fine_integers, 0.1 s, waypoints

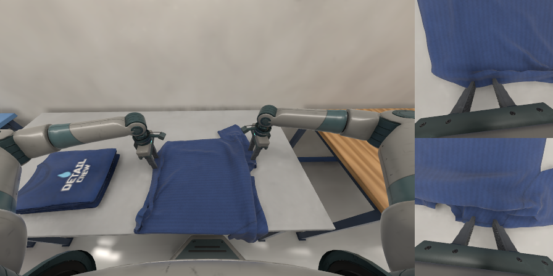R 572 -243 818, 0 0 -100, 100 2 0, 50. L 519 268 823, 0 0 -100, -99 -14 0, 50. Base. Head 0 48. Camera 135 0 1434, 67 0 -75, 0 -100 0
57236,-24273,81831,-22017,-22390,-27,5048,51888,26838,82265,23698,-20611,-3,5046,0,0,0,-5,8377

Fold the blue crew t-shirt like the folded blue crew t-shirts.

57241,-24282,81743,-22040,-22409,51,5048,51880,26751,81930,23560,-20773,29,5046,60,0,0,-5,8350
